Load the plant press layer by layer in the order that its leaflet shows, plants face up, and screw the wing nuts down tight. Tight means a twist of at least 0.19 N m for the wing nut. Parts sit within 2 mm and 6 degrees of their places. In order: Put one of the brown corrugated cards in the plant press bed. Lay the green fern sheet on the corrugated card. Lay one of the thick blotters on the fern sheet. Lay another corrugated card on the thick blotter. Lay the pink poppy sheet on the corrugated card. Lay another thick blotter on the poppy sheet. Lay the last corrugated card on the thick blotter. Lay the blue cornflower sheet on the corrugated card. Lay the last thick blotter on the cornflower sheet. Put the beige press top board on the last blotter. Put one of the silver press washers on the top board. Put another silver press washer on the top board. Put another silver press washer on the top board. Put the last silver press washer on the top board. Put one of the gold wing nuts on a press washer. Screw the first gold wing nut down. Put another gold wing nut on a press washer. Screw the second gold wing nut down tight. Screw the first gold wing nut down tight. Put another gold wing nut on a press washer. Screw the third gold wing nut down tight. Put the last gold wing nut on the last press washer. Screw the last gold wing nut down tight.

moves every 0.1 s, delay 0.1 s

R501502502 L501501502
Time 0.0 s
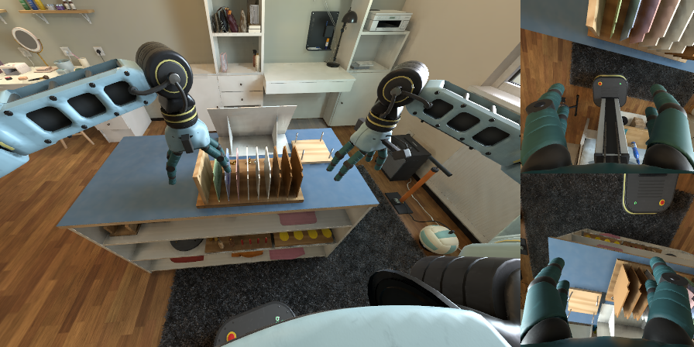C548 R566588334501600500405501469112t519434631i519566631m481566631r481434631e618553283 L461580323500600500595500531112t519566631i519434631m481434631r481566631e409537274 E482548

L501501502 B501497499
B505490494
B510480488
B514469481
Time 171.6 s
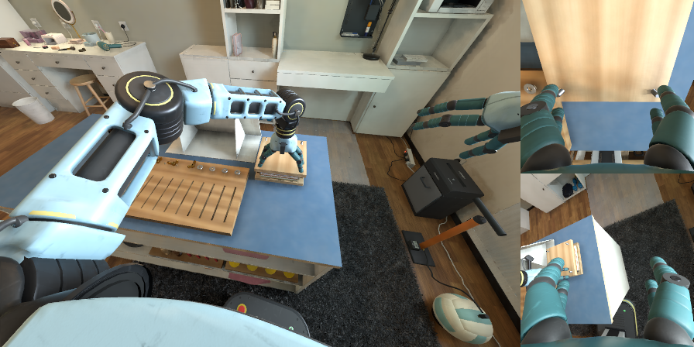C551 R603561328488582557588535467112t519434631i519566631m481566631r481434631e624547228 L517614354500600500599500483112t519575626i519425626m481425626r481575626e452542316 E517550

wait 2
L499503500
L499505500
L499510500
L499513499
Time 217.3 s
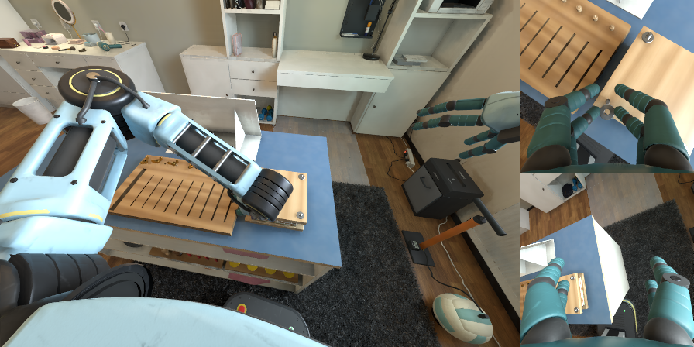C551 R603562328488582557588535467112t519434631i519566631m481566631r481434631e624547228 L492611312481586547593500538019t518517631i519482631m481482631r481518631e436540316 E517550

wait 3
Lr500496499
hold
hold
Lm500504499
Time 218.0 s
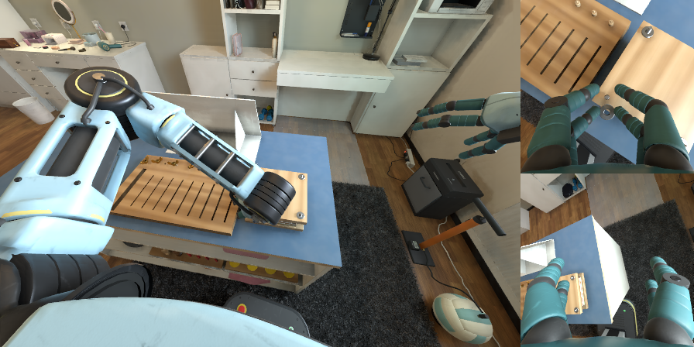C551 R603562328488582557588535467112t519434631i519566631m481566631r481434631e624547228 L492611312481587546593500538019t518517631i519482631m481482631r481518631e436540316 E517550

hold
L498501500
hold
Lm500504500
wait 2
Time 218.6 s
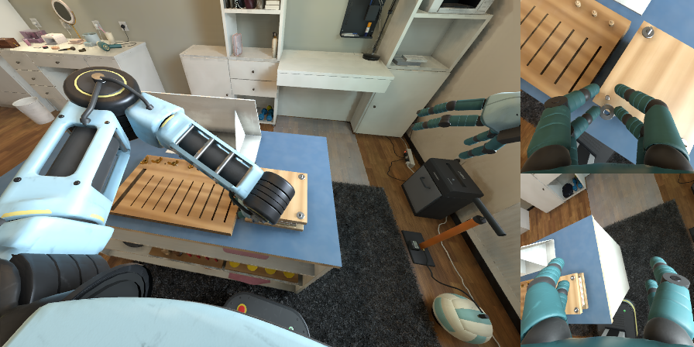C551 R603562328488582557588535467112t519434631i519566631m481566631r481434631e624547228 L492611312481587546593500538019t518517631i519482631m481482632r481518631e436540316 E517550

Lm500504499
hold
L499502500m500504498
L498502503
L496503507
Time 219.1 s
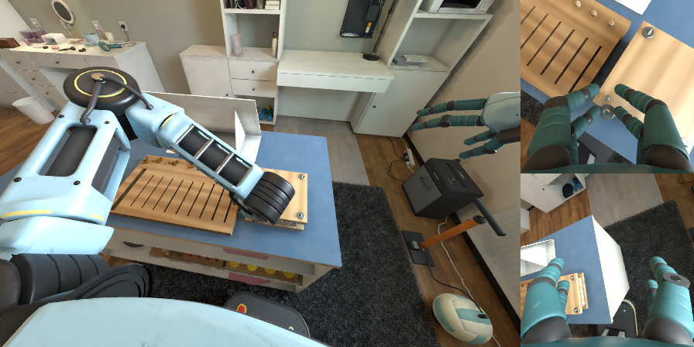C551 R603562328488582557588535467112t519434631i519566631m481566631r481434631e624547228 L492611312481587546593500538019t518517631i519482631m481482632r481518631e436540316 E517550

L494503512
L493504513
L494505511
L496505507
